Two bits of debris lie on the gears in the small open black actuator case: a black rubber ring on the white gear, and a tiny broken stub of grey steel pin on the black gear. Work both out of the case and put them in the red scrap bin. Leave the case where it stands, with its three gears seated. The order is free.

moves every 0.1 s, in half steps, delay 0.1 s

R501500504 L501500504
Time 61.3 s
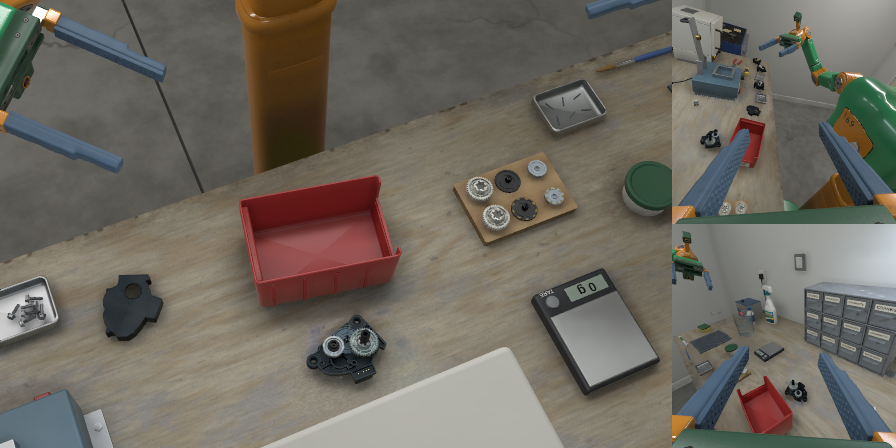C562 R465664363592524470466517408080e418683418 L560652401408536485471464589080e597643456

R501504504 L501506504
R501518504e500518500 L501520504e499518498
R501536502e500536500 L501536504e499536498
R501548502e500546500 L499548502e499548498
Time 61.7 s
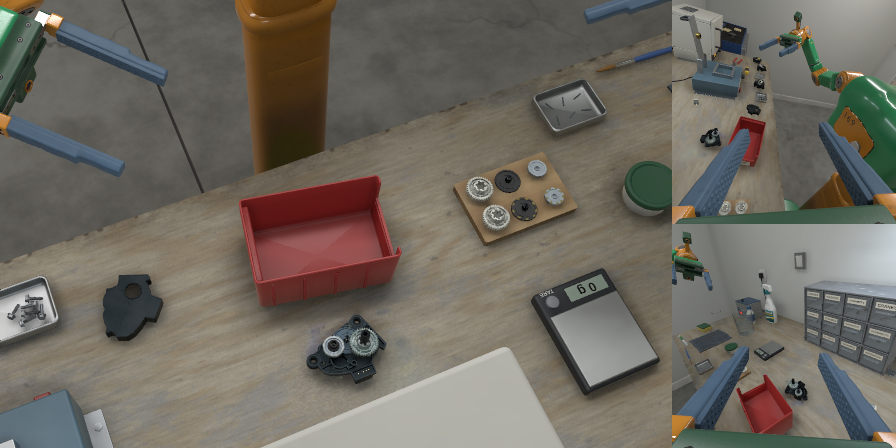C562 R465668363592524470466518408080e418687418 L560656401408536485471464589080e597647456

R501550502e501548502 L499552502e502548499
R501546504e500546500 L501548504e500546500
R501538504e499540498 L501538504e497542497
R501522504e497526497 L501522504e496530495
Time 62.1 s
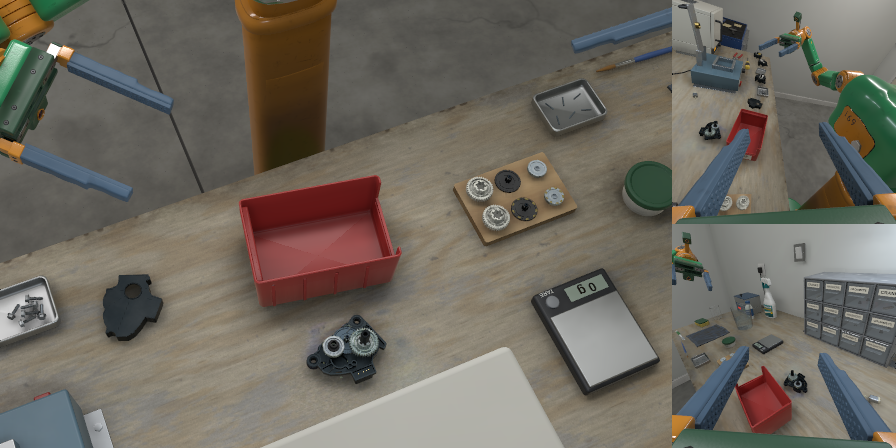C562 R465678363592524470466518408080e418697418 L560666401408536485471464589080e597656456

hold
hold
hold
hold
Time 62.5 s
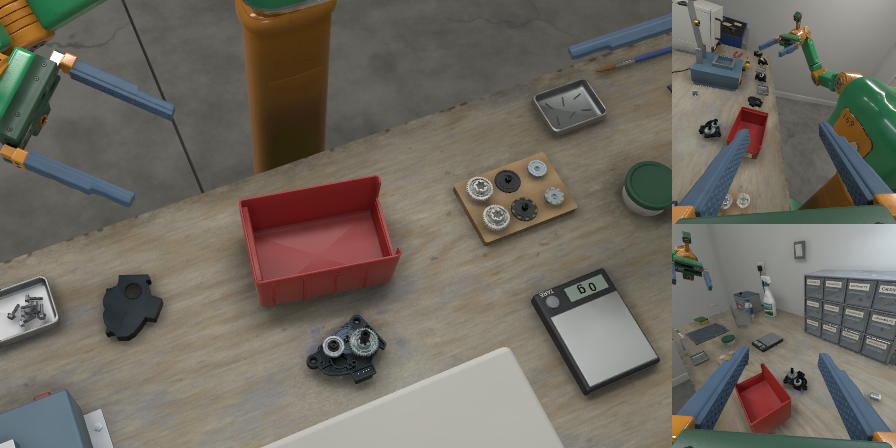C562 R465679363592524470466518408080e418698418 L560666401408536485471464589080e597658456

hold
R515512502504506505460
R529524500508514512460
R542532500511520517460
R548536498514524521460
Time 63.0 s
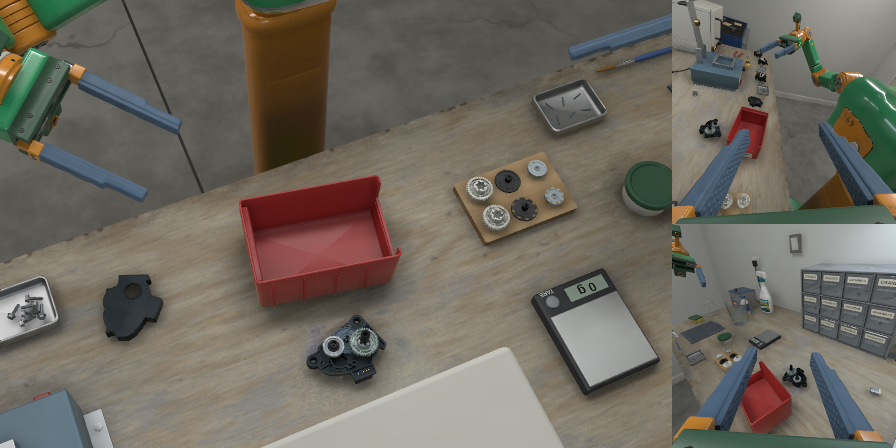C562 R470683362587532464456519412032e418700420 L560667401408536485471464589080e597658456

R551540497514526521500
R551540497514524521500
R552542499514524521500
R551542497515524523500 L499500502
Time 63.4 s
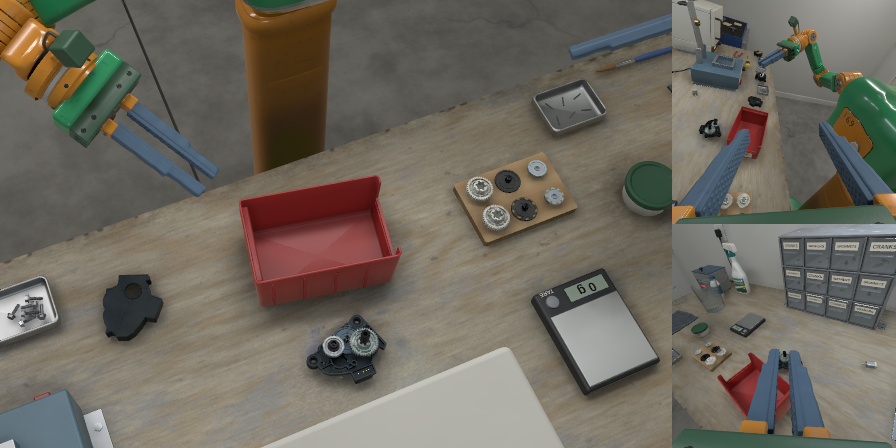C562 R481692361573549453438520424011e417696420 L560667401408536485471464589080e597658456

R550540493514524521500
R549536490514526521500
R551536489514526521500
R553538490514526521500
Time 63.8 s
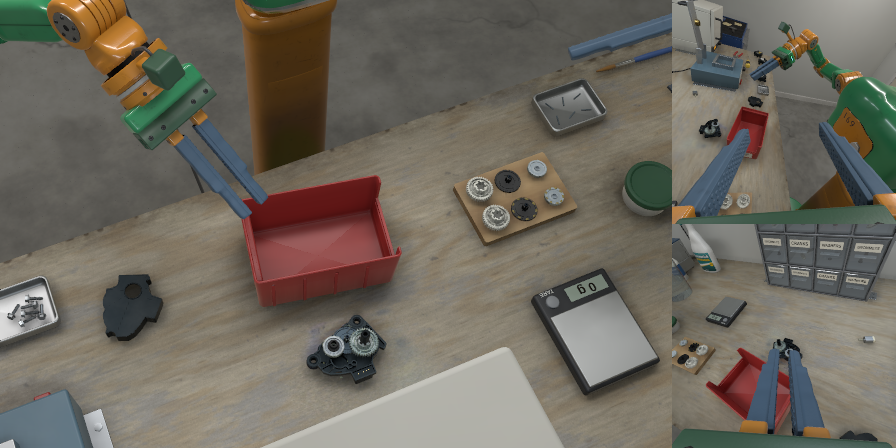C562 R490698359557563448424516437011e417679412 L560667401408536485471464589080e597658456

R554542499514524521500
R554546507514524521500
R552550507514524521500
R551556504514524521500
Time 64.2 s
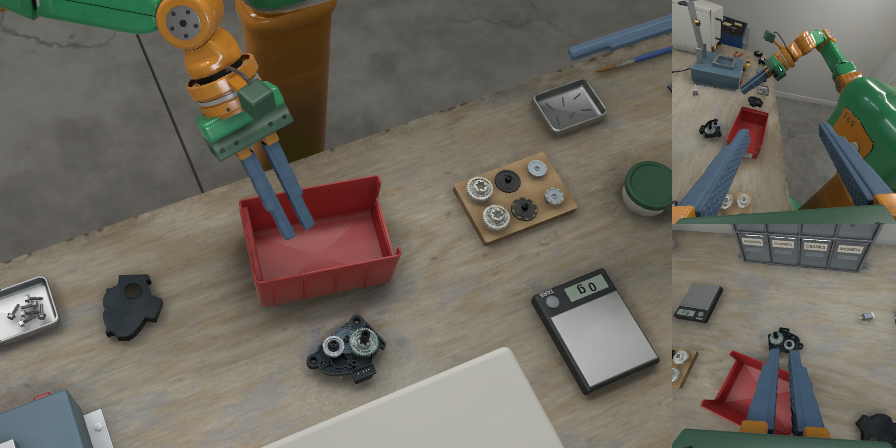C562 R500707358536576446412509454011e433653400 L560667401408536485471464589080e597658456

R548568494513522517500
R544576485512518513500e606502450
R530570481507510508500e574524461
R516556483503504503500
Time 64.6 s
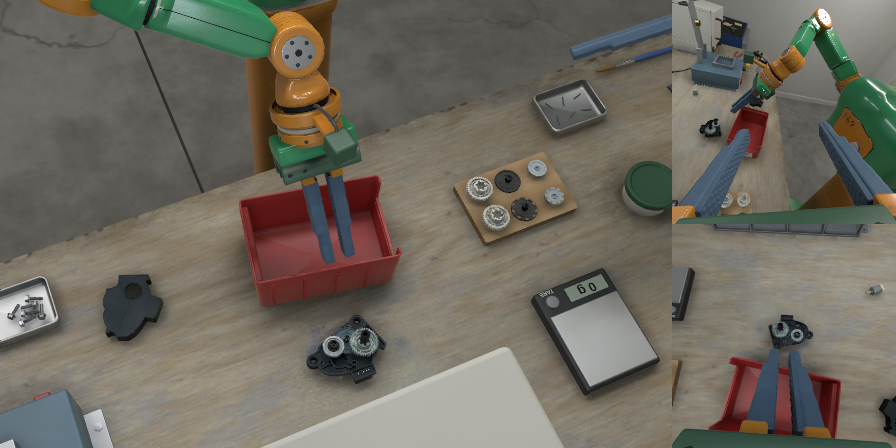C562 R511723355517585450405500468011e455650391 L561667401408536485471464589080e597658456

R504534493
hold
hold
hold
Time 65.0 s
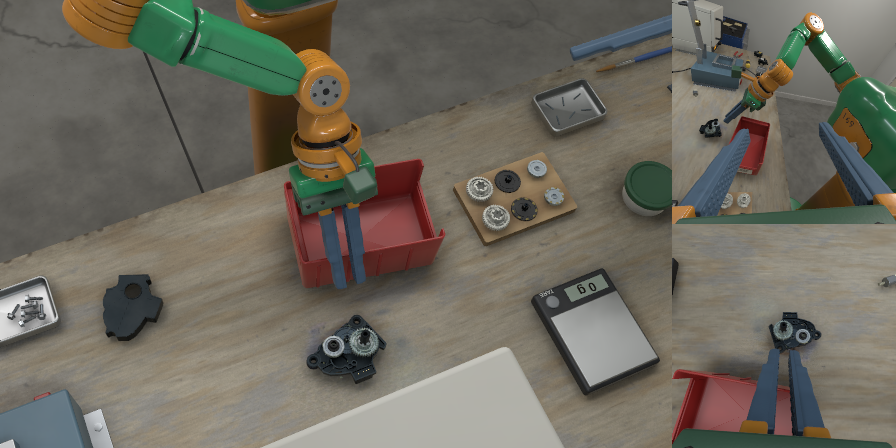C562 R511727354517585450405500468011e457653389 L560666401408536485471464589080e597658456

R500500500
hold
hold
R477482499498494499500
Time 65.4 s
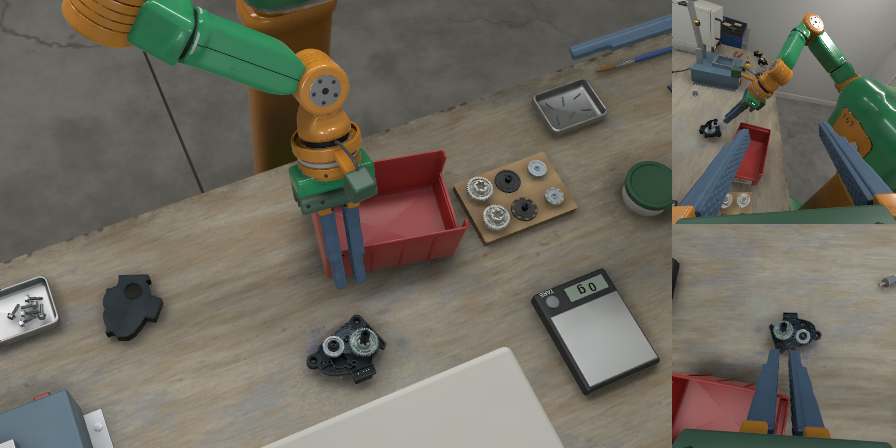C562 R511727353517585450405500468011e457653389 L560667401408536485471464589080e597658456

R455462497493488498500
R438448495491486497500
R429440494491484497500
R427438492491482497500
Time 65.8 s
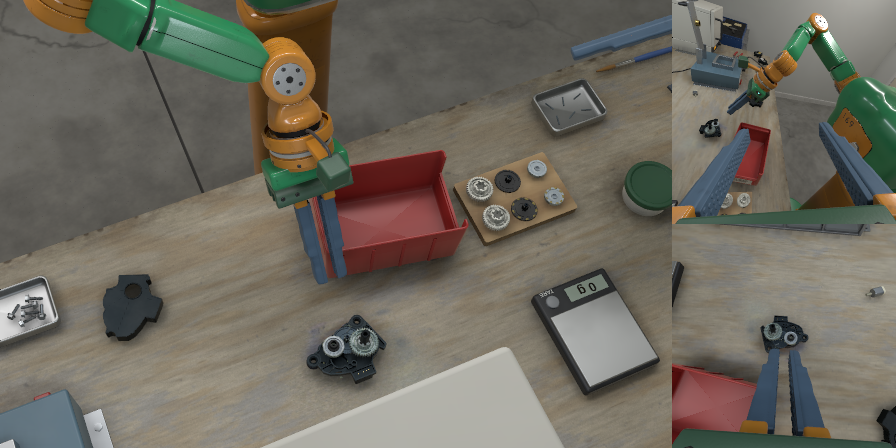C562 R500718352524582447409500459011e439652396 L560667401408536485471464589080e597658456

R429440492491482497500
R442450494491484498500
R457464496494488500500
R477480499496494501500
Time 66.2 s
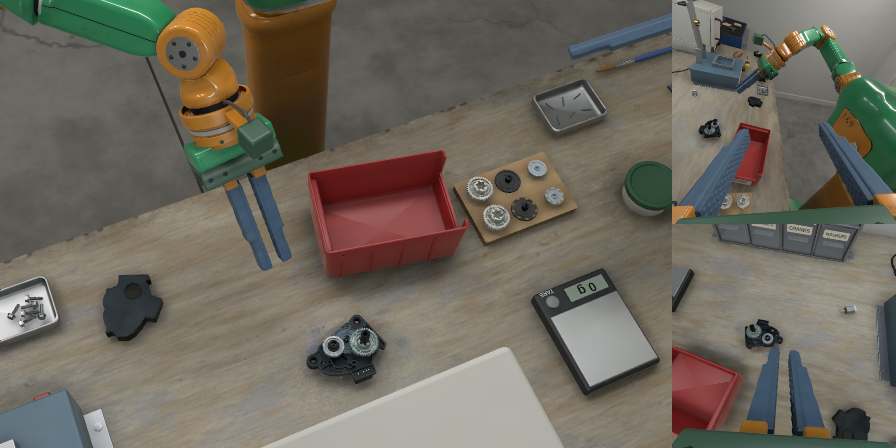C562 R489708351532578447414501449011e424661406 L560667401408536485471464589080e597658456

hold
hold
hold
hold
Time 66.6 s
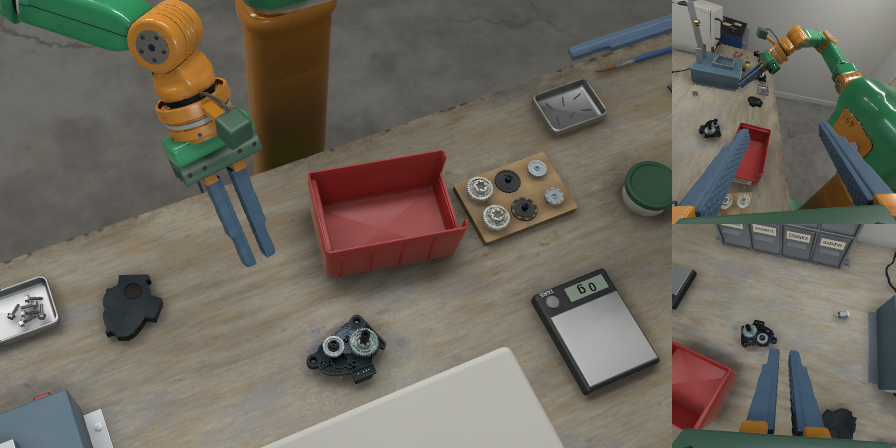C562 R488707351533578447415500448011e423662406 L560667401408536485471464589080e597658456

hold
hold
R497500505
hold
hold
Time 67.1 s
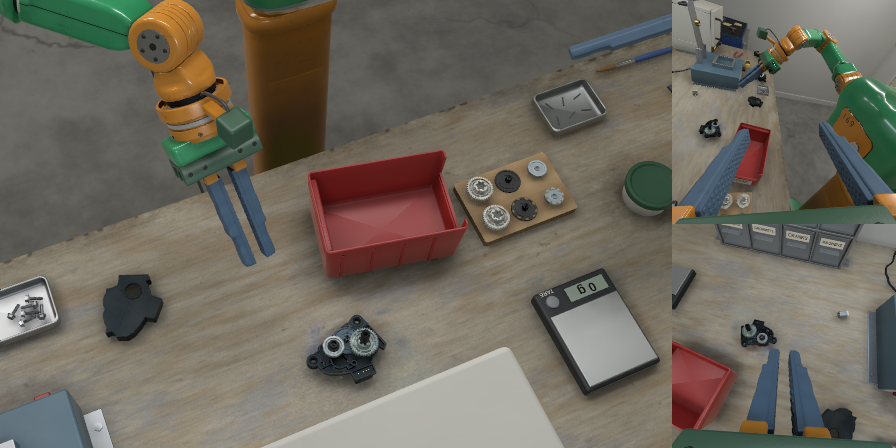C562 R488707351533578446415500448011e423662406 L560667401408536485471464589080e597658456

hold
hold
R494498500499504498500
R482498497501508498500
R471500492503514495500
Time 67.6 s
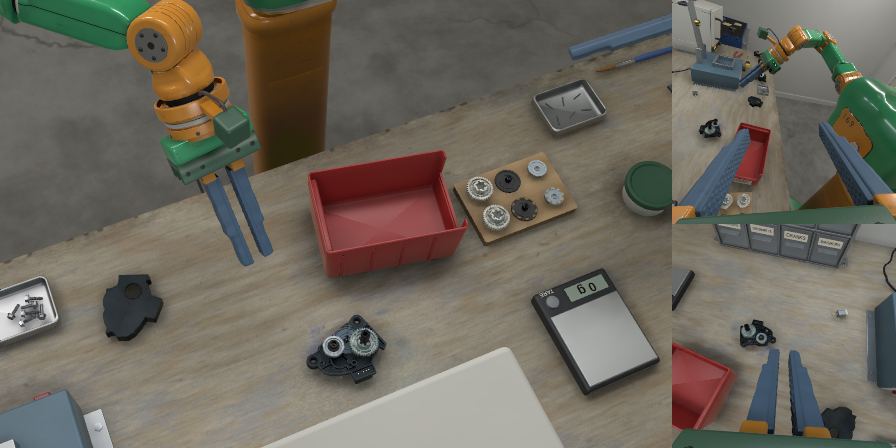C562 R486707351532578446413501450011e422663407 L560667401408536485471464589080e597658456

R464502490502518493500e489512512
R457506488504522493500e487516512
R453510489507526489500e487524512
R452516491511528486500e487532512
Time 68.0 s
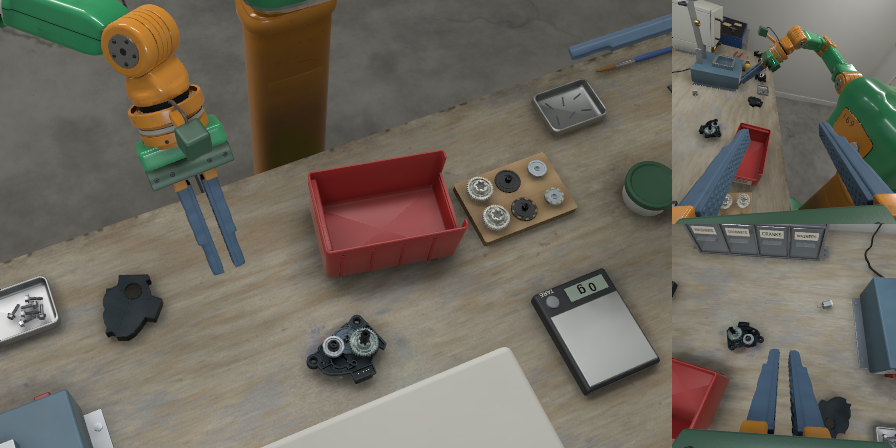C562 R478708348529578444407508464011e419668410 L560667401408536485471464589080e597658456

R458520494512528484500e490536509
R468528499516526483500
R482534503518524482500e497546497
R500538508520518482500e507546489
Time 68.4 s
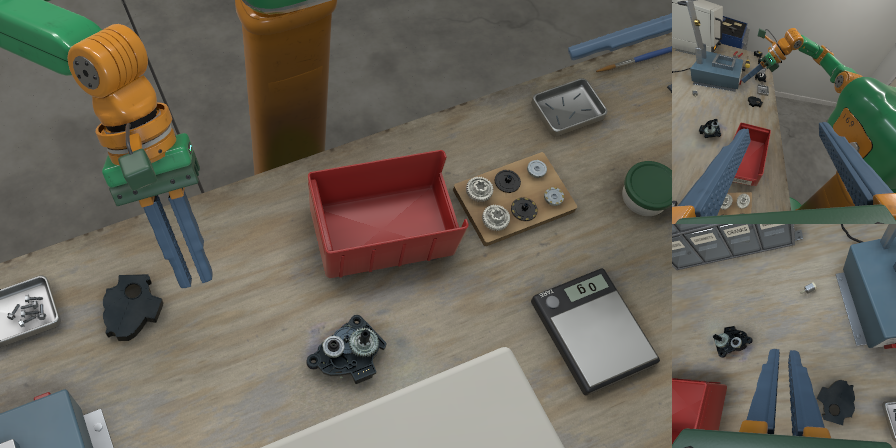C562 R472714347529580448404524483011e417678411 L560667401408536485471464589080e597658456

R522538510522512481500e515546481
R541538513523506485500e524548470
R558532514519500488500e536546460
R572524516519492492500e543536454
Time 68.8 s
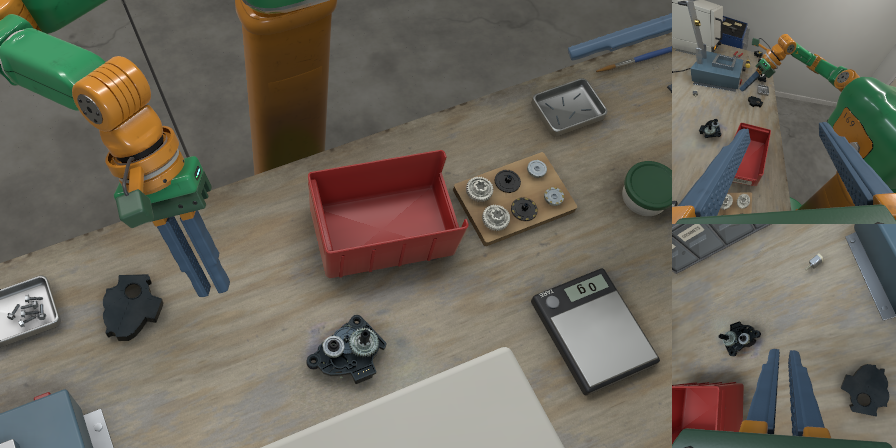C562 R480721348536584459407536492011e422688405 L560667401408536485471464589080e597658456

R578514518516488497500e550522450
R579504520509484503500e556508448
R577496519505482509500e558496449
R568492517502482514500e559482451
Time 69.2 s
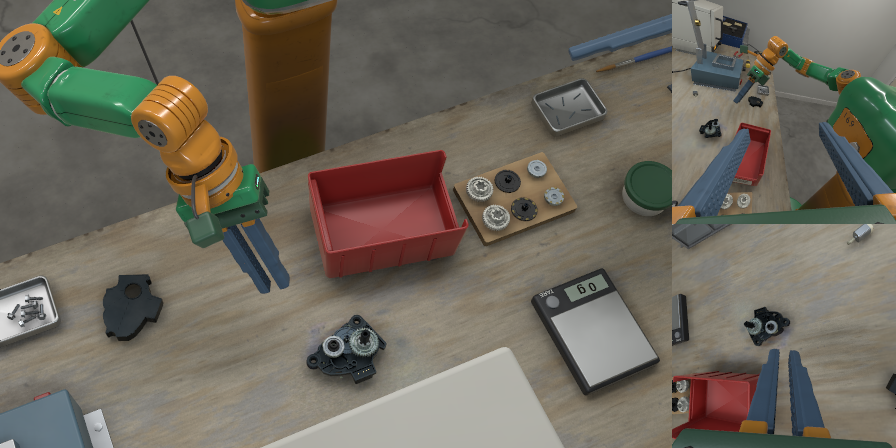C562 R497723352537588470407534485011e433690395 L560667401408536485471464589080e597658456

R556486515497484518500e560470455
R545482510494486521500e556466463
R535478506490488522500e550462471
R523478501487490520500e544464479
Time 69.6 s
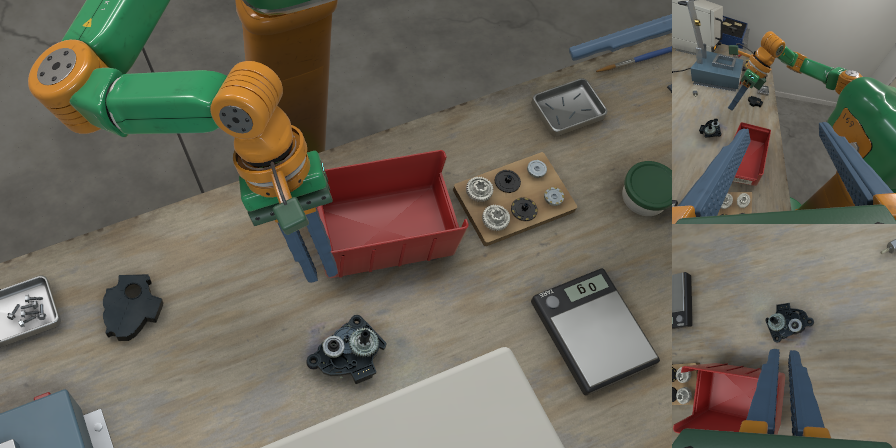C562 R507720354526592470405519474011e445683387 L560667401408536485471464589080e597658456

R515478500487492519500e537466485
R510480497488496516500e530466489 Le497498497
R505482496489498514500e525470493
R501486496493498511500e515482495
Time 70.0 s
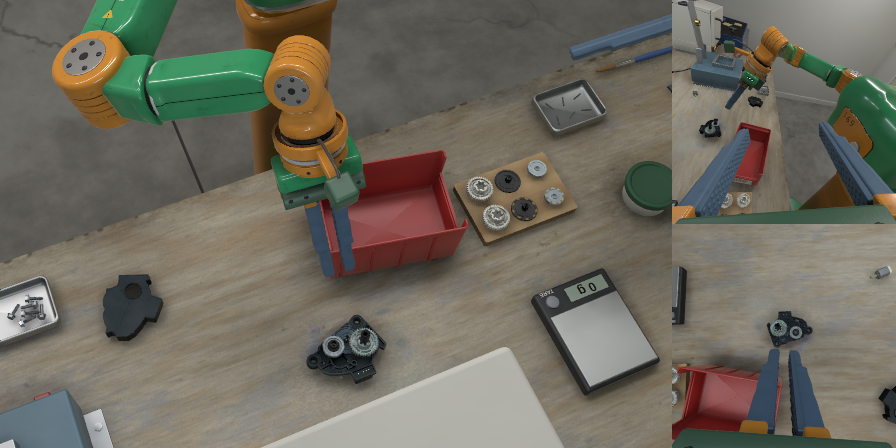C562 R509715353515591462405504470011e451676384 L560667401408536485471464589080e597657456

R499490498495498506500e512488497 Le499504496
R498496501497500503500
hold
hold
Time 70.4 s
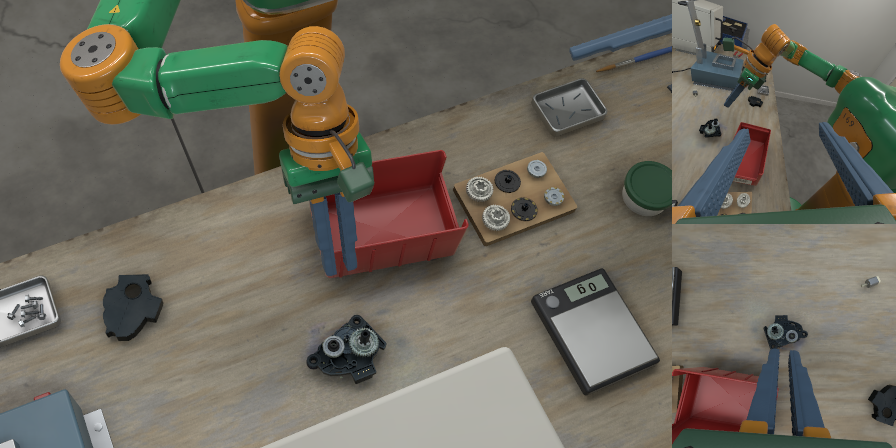C562 R509714352513591460405500469011e453675384 L560667401408536485471464589080e597658456

hold
R500522500511500503500
R503546497523498508500
R507562494532498509500
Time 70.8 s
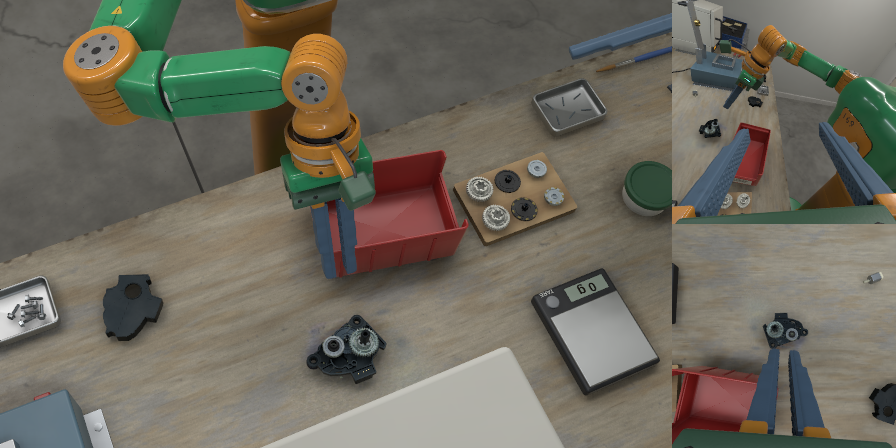C562 R510719352510594467405499469011e455676383 L560666401408536485471464589080e597658456

R507568494536498510500
R507568496536498510500
R505564496532498509500
R503552497523500506500
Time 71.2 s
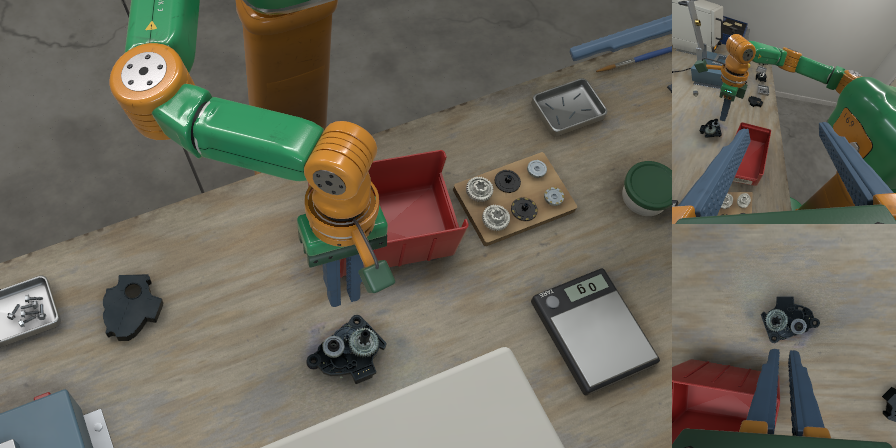C562 R511733350502600493405500468011e467680382 L560667401408536485471464589080e597658456

R501542498514500504500
R500538500
R500536500502498501500
R498522499
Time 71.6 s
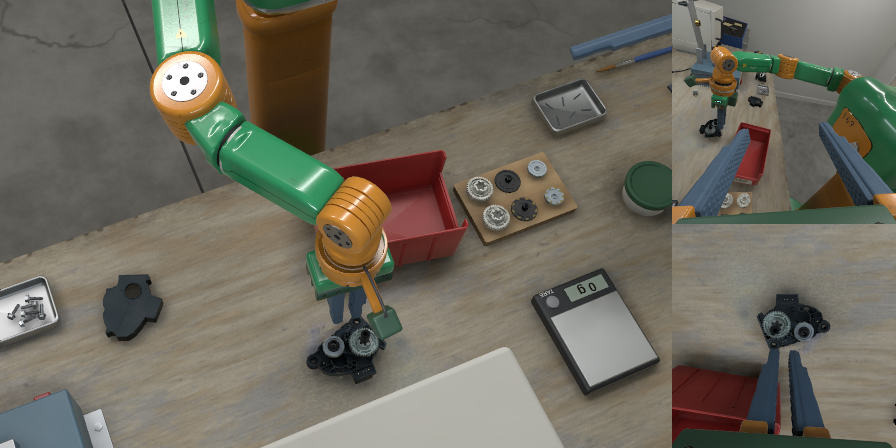C562 R512742349500600501405500467011e473683383 L560667401408536485471464589080e597658456

R498508501
hold
hold
R500502500498502499500
R503506497
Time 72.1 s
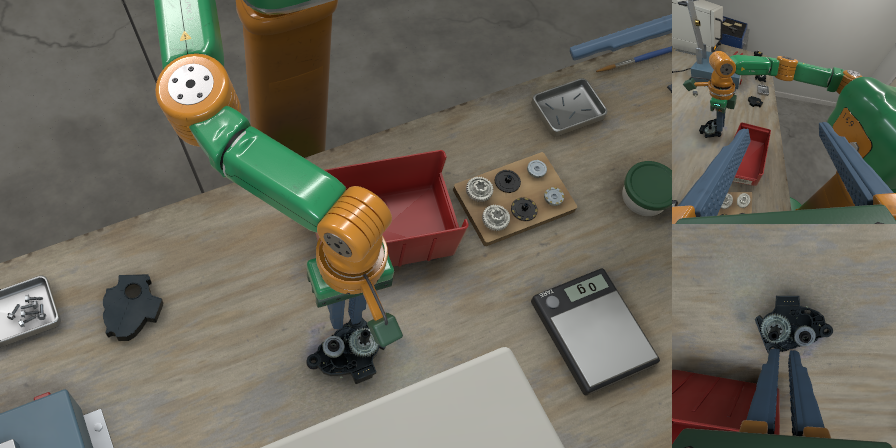C562 R512742349500600500405500467011e473683383 L560667401408536485471464589080e597658456

R501508498
R500508500
R498506501
hold
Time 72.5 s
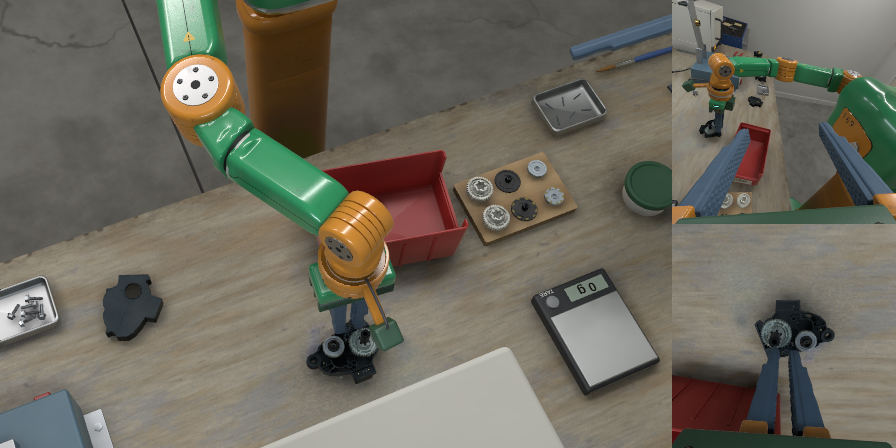C562 R513744348500600500405500468011e474684384 L561667401408536485471464589080e597658456

hold
R499500504
hold
hold
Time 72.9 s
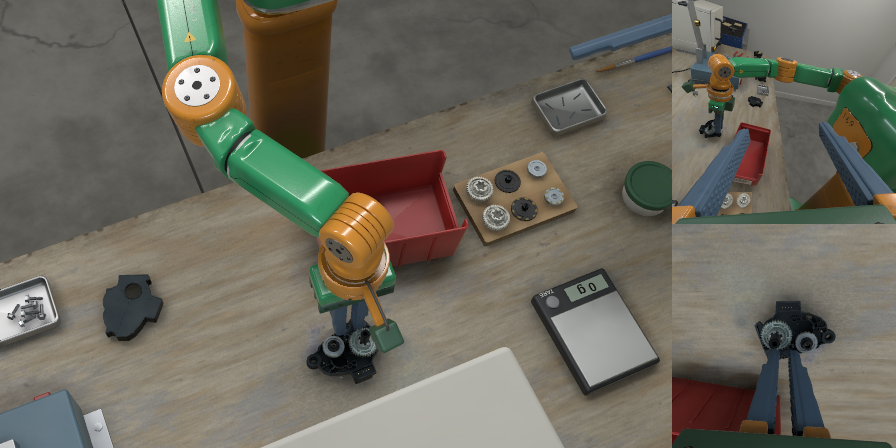C562 R513744348500600499405500468011e474684384 L560667401408536485471464589080e597658456

R497502503
R495504504
R495504504
hold
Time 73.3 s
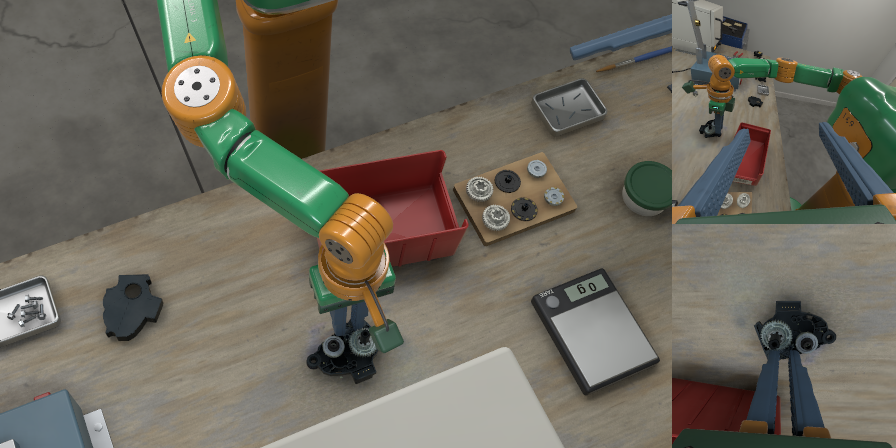C562 R513745348500600499405500468011e474684384 L560667401408536485471464589080e597658456

hold
R497500503500500500497
hold
hold
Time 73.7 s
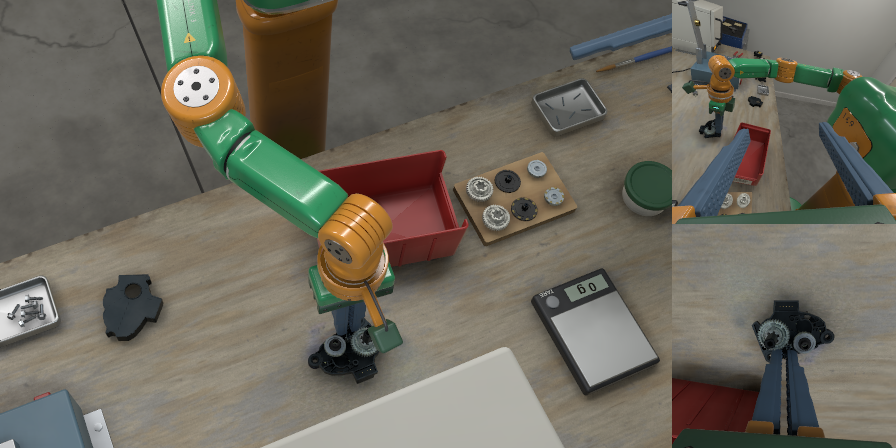C562 R513745348500600499405500468005e474684384 L560667401408536485471464589080e597658456

R499500502500500500497
hold
R497498503
R497496503
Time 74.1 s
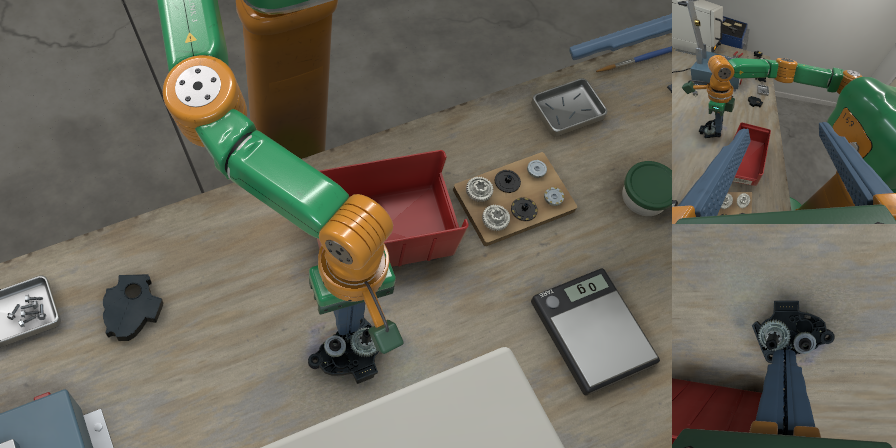C562 R513745348500600499405500468001e474684384 L560667401408536485471464589080e597658456

R497490505
R496484507
R496484507
R495490506
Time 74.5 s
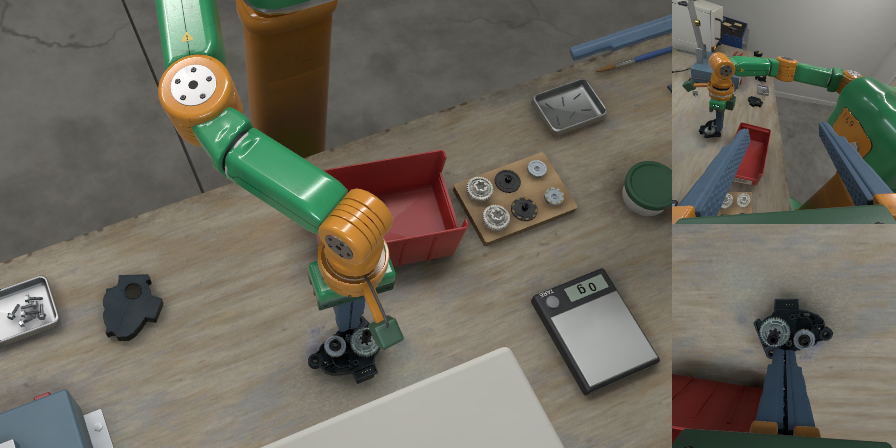C562 R512742349500600499405500468001e473683383 L560667401408536485471464589080e597658456

hold
hold
hold
R500472508499500498500
R502442514498500499500
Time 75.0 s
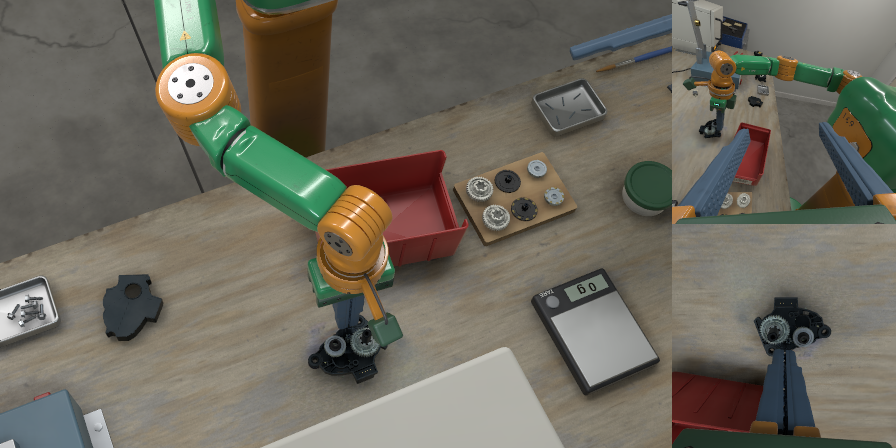C562 R512742349500600500405500468001e472682383 L560667401408536485471464589080e597658456

R502424522493500498500
R505424530489502497500
R509438543479502494500
R512460555472502491500
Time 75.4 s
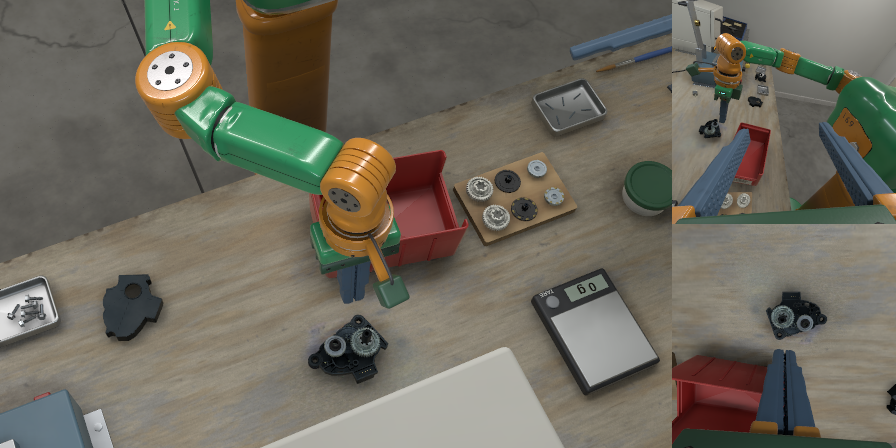C562 R514725354503599489405500469001e466677382 L560667401408536485471464589080e597658456

R512480563468504491500
R513494565468504491500
R515504564471504492500
R514506561471504492500
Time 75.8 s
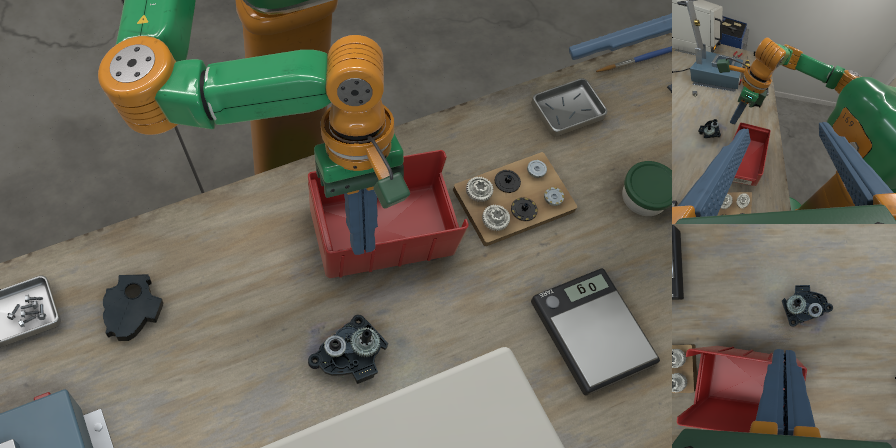C562 R517723365509594468404500471001e461677383 L560667401408536485471464589080e597658456

R513504552475502493500e520498498
R509502539481500493500e516486499
R504502522
R499502511
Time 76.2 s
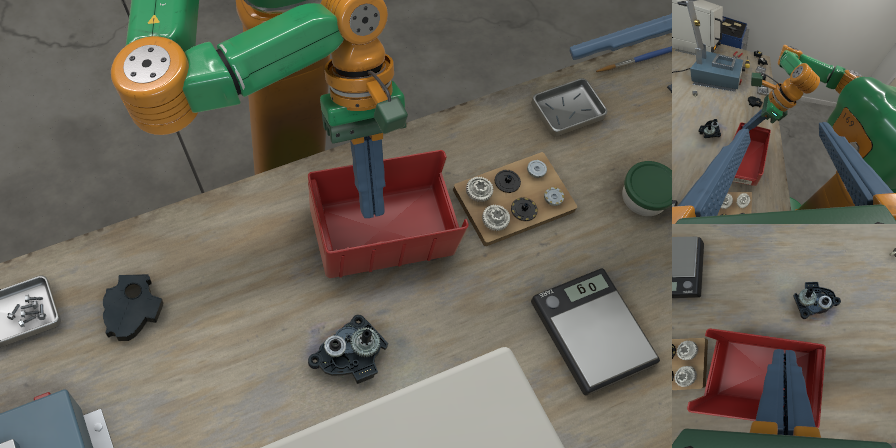C562 R519723375514586452404500472001e464676382 L561667401408536485471464589080e597658456

hold
hold
hold
hold
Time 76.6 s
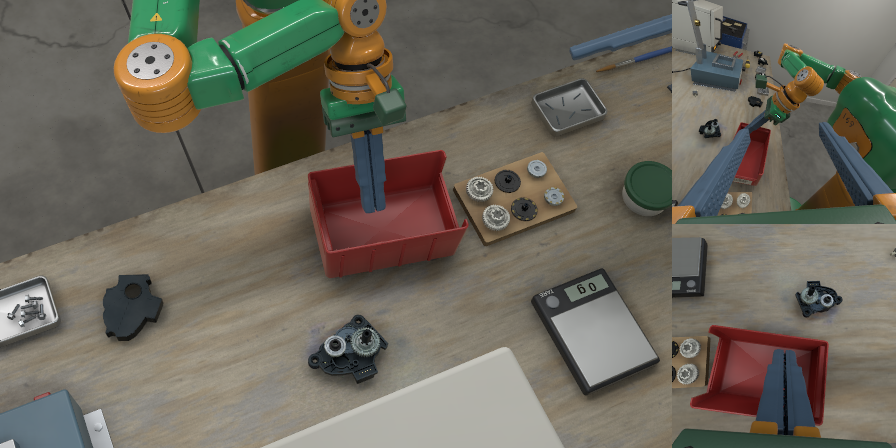C562 R519723375514587452404500472001e464676382 L560667401408536485471464589080e597658456

R499530502
R500560500500502500500
R500576500
R501576502
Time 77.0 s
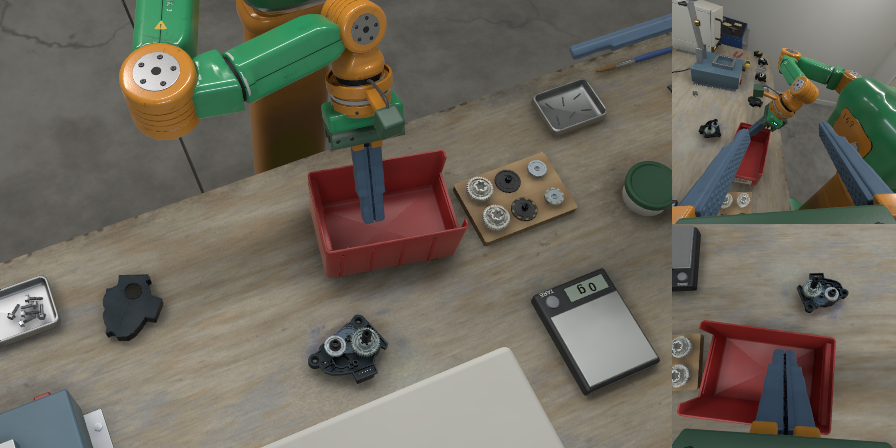C562 R520733375514587452404500473001e465682383 L560667401408536485471464589080e597658456

R501570502
R501558502498500501517
R499534502
R499512502
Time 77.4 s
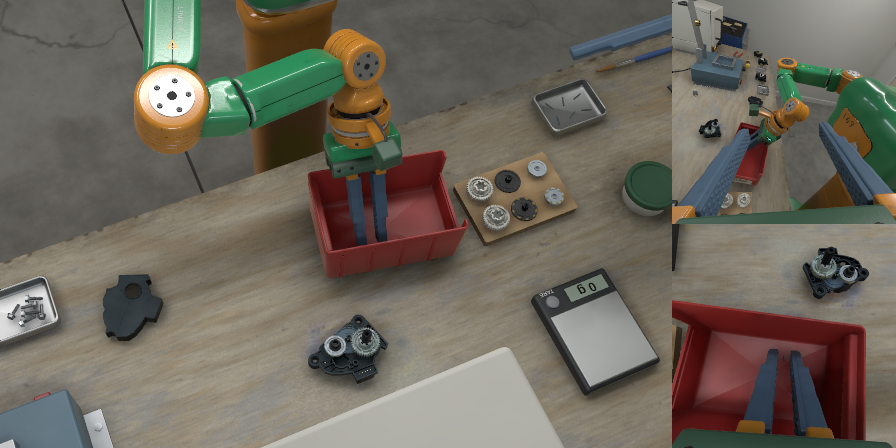C562 R520745375513586451404499473018e466689383 L560667401408536485471464589080e597658456

hold
hold
hold
hold
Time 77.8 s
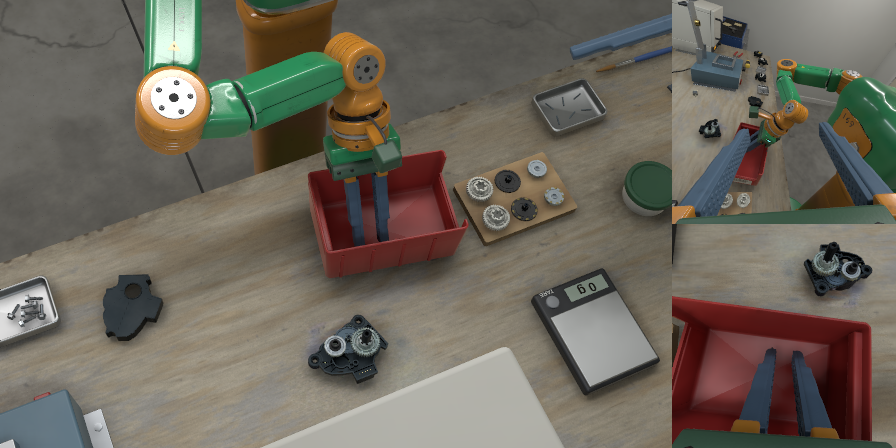C562 R520746375513587452404500473018e466689384 L560667401408536485471464589080e597658456

hold
R498500499
hold
hold
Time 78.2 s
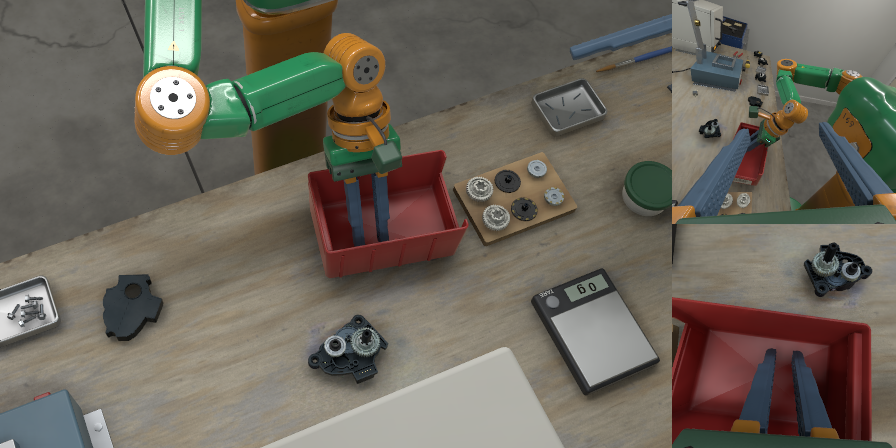C562 R520746375513587452404500473018e465689384 L560667401408536485471464589080e597658456

hold
R499466502502496499500
R499432502502492499500
R499408502502490499500e488442493
R497402497502486501497
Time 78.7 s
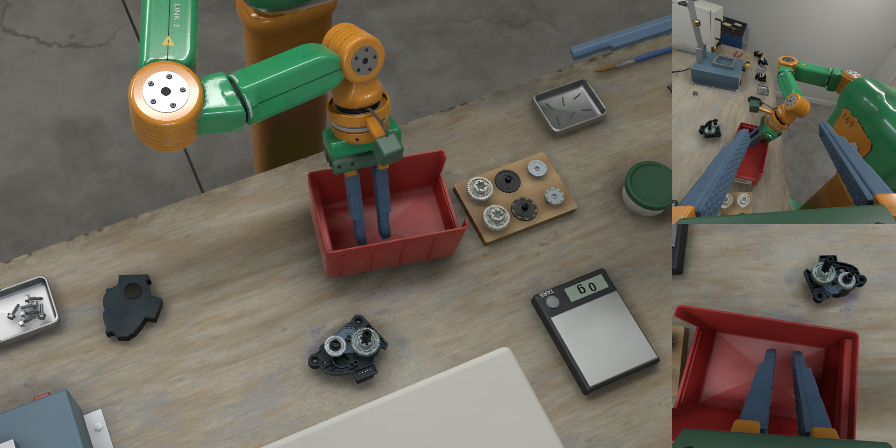C562 R520737375515587453405500469018e464682383 L561667401408536485471464589080e597658456

R492416479503478503500
R484440459503470503500
R477470442505466503500
R472492435505464503497
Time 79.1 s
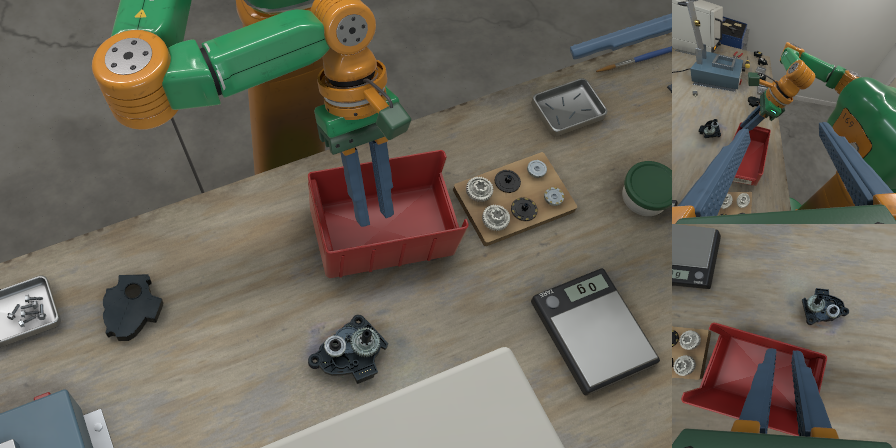C562 R519721369521589459412499453015e454675384 L561667401408535485471464589080e597658456

R472504435503464503500
R474508435503464503500
R475510436503464503500
R476514438503464503500
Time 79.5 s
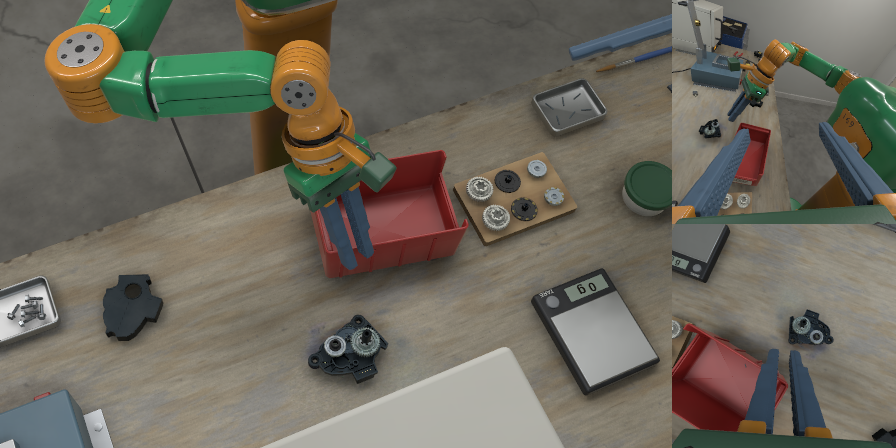C562 R513723353528592472429500429012e447677386 L560667401408536485471464589080e597658456

R477528442502464506500
R478544448502466506500
R483554463501474504500
R490556480501482502500
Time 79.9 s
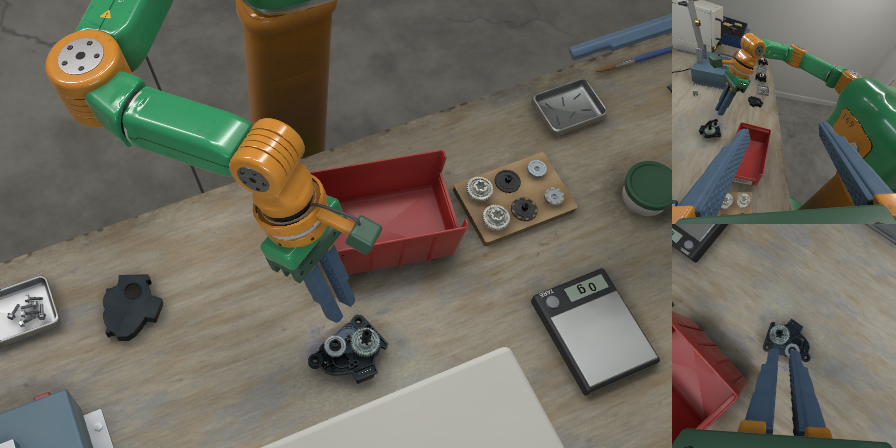C562 R509731343531593482448500414012e449680385 L560667401408536485471464589080e597658456

R494550493501490502500
R496538499
R499522502
R499508502498500501500
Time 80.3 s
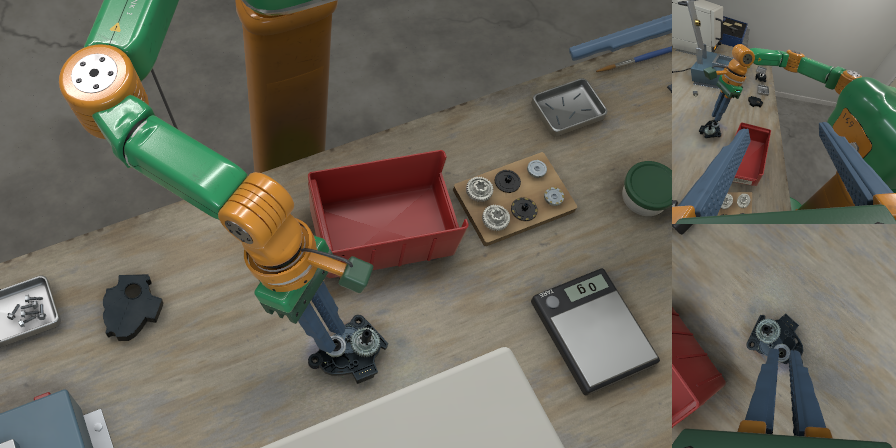C562 R508739341531594484452501412012e450683385 L560667401408536485471464589080e597658456

hold
hold
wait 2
R501498504
hold
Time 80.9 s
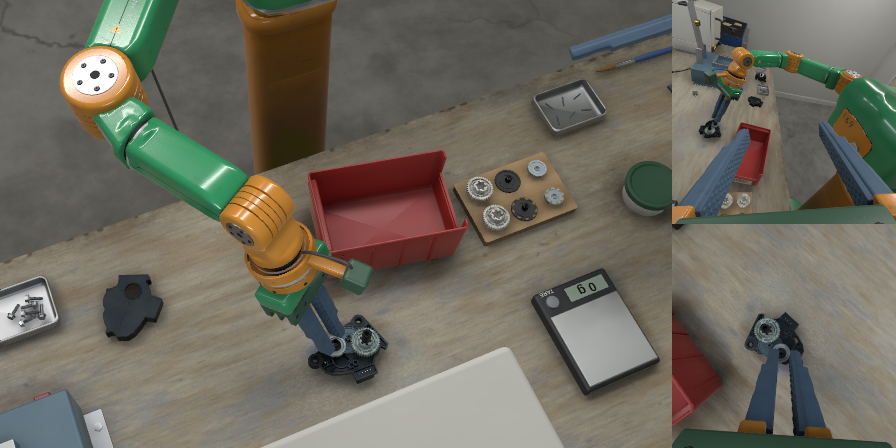C562 R508739341531594483452500412012e450683385 L560667401408536485471464589080e597658456

hold
hold
R500508506
R500516508500498500500
R500518506
